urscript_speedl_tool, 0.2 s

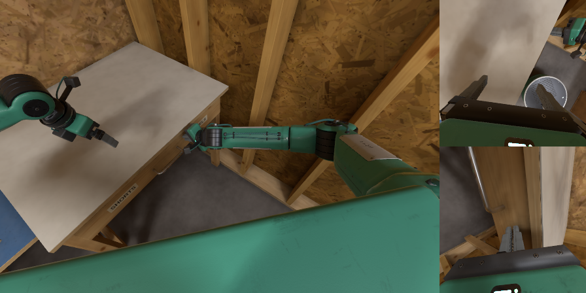R -147 696 516, -63 62 47, -50 -79 36, 4. L -369 476 353, 10 97 23, 93 0 -37, 110. Base. Head -11 56. Camera 768, 0 83 56, 100 0 0

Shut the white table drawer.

speedl(in_tool([0.002, 0.009, 0.015, -0.18, -0.03, -0.01]), a=5) # right
rq_move(238) # right
speedl(in_tool([0.000, 0.000, 0.000, 0.00, 0.00, 0.00]), a=5) # left
rq_move(1) # left
set_base([0.000, 0.000, 0.00])
set_head([0.00, 0.00])
